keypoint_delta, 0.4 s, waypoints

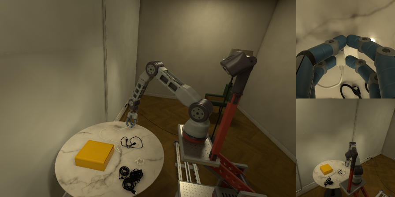R -86 779 1134, -5 100 3, 95 6 -30, 0, tips 18 -5 145, 18 8 146, -18 6 147, -18 -22 147. Base. Camera 835, 4 39 92, 100 -9 0

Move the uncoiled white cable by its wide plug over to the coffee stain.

R539526481512502496511500492t500503499i500496498m500493497r500506498 B500500500
